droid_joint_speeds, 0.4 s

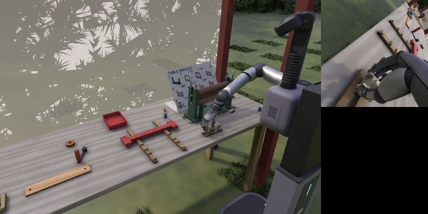R joints 98 14 68 109 -94 -32 7, 345 168 42, 0 0 -100, 0 100 0, 27, tips 13 18 105, 18 58 106, 3 58 105, -10 57 102. Torso joints 707. Base. Camera -450 947 771, 77 -44 -47, -51 -86 -3

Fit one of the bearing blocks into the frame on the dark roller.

[0.01, 0.00, 0.01, 0.00, 0.01, -0.01, 0.00, 0.88, 0.006, 0.070, -0.022, -0.002, -0.031, -0.012, 0.000, -0.022, -0.004, 0.000, -0.001, -0.002, 0.000, 0.000, 0.000, 0.000]
